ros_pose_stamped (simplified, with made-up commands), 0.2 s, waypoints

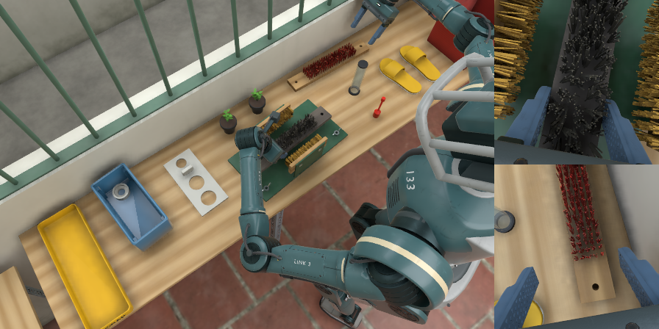R 492 -519 110, 17 48 -86, 94 -34 0, 82. L 482 0 61, -11 -49 -86, -98 22 0, 51. Base. Camera 164 495 1166, 29 -32 -90, -79 -61 -4
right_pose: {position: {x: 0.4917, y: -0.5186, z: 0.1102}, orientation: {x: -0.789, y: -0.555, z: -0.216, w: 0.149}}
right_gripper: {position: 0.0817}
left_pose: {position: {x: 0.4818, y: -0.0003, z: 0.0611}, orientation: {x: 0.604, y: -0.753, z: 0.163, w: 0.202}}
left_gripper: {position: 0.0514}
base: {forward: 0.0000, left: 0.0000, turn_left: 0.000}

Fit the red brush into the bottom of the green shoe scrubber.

right_pose: {position: {x: 0.4916, y: -0.5184, z: 0.1105}, orientation: {x: -0.789, y: -0.555, z: -0.216, w: 0.149}}
left_pose: {position: {x: 0.4821, y: -0.0003, z: 0.0665}, orientation: {x: 0.603, y: -0.753, z: 0.165, w: 0.205}}
left_gripper: {position: 0.0416}
base: {forward: -0.0001, left: 0.0000, turn_left: 0.000}
